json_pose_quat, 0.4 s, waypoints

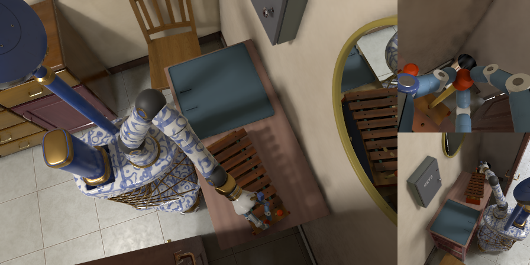R 455 -455 305, 46 -76 -45, -86 -51 0, 19, tips 0 -18 146, 16 8 145, -15 8 145. Base. Camera 340 -438 1400, -1 33 -94, 95 -30 -11
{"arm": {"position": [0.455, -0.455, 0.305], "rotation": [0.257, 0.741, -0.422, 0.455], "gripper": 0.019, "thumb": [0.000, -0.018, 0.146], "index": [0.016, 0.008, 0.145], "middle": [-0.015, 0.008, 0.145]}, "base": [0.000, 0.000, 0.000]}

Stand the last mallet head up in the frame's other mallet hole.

{"arm": {"position": [0.455, -0.455, 0.297], "gripper": 0.005, "thumb": [0.000, -0.005, 0.139], "index": [0.002, -0.002, 0.137], "middle": [0.000, -0.001, 0.136]}}
